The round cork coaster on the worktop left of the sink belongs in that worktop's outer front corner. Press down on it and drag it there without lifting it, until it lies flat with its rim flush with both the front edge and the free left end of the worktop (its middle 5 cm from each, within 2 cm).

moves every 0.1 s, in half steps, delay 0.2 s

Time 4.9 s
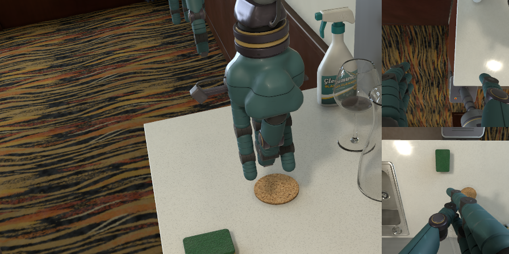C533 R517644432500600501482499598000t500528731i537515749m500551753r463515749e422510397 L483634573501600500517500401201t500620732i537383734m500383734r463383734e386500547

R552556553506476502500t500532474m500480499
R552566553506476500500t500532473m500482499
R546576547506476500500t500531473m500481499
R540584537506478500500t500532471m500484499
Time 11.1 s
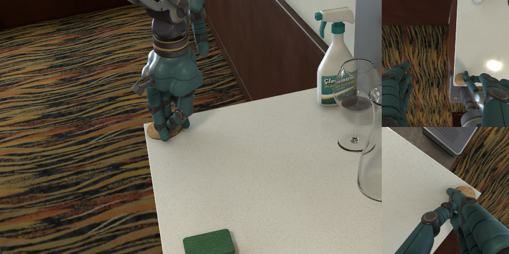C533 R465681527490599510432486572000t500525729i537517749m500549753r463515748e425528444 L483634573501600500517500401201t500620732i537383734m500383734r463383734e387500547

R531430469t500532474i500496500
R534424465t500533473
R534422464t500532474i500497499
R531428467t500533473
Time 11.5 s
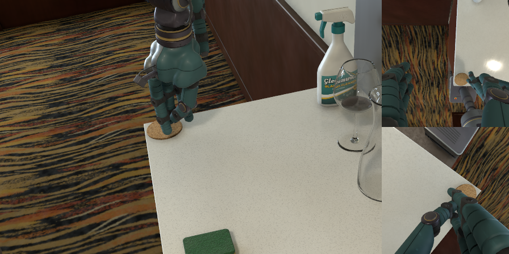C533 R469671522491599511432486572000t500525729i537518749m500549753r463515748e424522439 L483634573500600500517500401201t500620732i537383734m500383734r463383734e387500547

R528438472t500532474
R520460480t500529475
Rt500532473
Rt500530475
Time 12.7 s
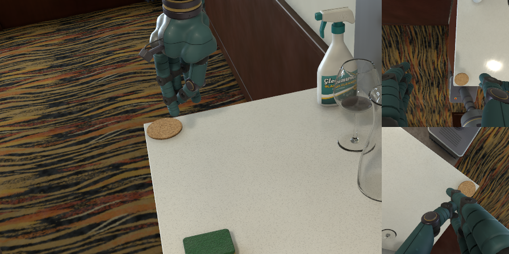C533 R476654515491599510432486572000t500525729i537515748m500549753r463515748e422515431 L483634573500600500517500401201t500620732i537383734m500383734r463383734e387500547

Rt500529475
Rt500529476
Rt500530475
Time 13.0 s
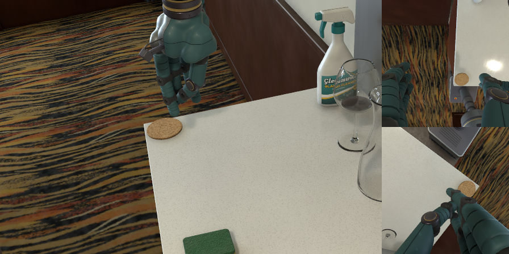C533 R476654515491599510432486572000t500525729i537515748m500548753r463515748e422515431 L483634573500600500517500401201t500620732i537383734m500383734r463383734e387500547

Rt500529476
Rt500530475
Rt500529476
Rt500530475
Rt500529476
Rt500530475
Rt500529476
Rt500530475
Rt500529476
Rt500530475
Rt500529476
Rt500530475
Rt500529476
Rt500530475
Rt500529476
Rt500530475
Rt500529476
Rt500530475
Rt500529476
Rt500530475
Rt500529476
Rt500530475
Rt500529476
Rt500530475
Rt500529476
Rt500530475
Rt500529476
Rt500530475
Rt500529476
Rt500530475
Rt500529476
Rt500530475
Rt500529476
Rt500530475
Rt500529476
Rt500530475
Rt500529476
Rt500530475
Rt500529476
Rt500530475
Rt500529476
Rt500530475
Rt500529476
Rt500530475
Rt500529476
Rt500530475
Rt500529476
Rt500530475
Rt500529476
Rt500530475
Rt500529476
Rt500530475
Rt500529476
Rt500530475
Rt500529476
Rt500530475
Rt500529476
Rt500530475
Rt500529476
Rt500530475
Rt500529476
Rt500530475
Rt500529476
Rt500530475
Rt500529476
Rt500530475
Rt500529476
Rt500530475
Rt500529476
Rt500530475
Rt500529476
Rt500530475
Rt500529476
Rt500530475
Rt500529476
Rt500530475
Rt500529476
Rt500530475
Rt500529476
Rt500530475
Rt500529476
Rt500530475
Rt500529476
Rt500530475
Rt500529476
Rt500530475
Rt500529476
Rt500530475
Rt500529476
Rt500530475
Rt500529476
Rt500530475
Rt500529476
Rt500530475
Rt500529476
Rt500530475
Rt500529476
Rt500530475
Rt500529476
Rt500530475
Rt500529476
Rt500530475
Rt500529476
Rt500530475
Rt500529476
Rt500530475
Rt500529476
Rt500530475
Rt500529476
hold
hold
Rt500530475
Rt500529476
Rt500530475
Rt500529476
hold
hold
Rt500530475
Rt500529476
Rt500530475
Rt500529476
hold
hold
hold
hold
hold
hold
Rt500530475
Rt500529476
Rt500530475
Rt500529476
done
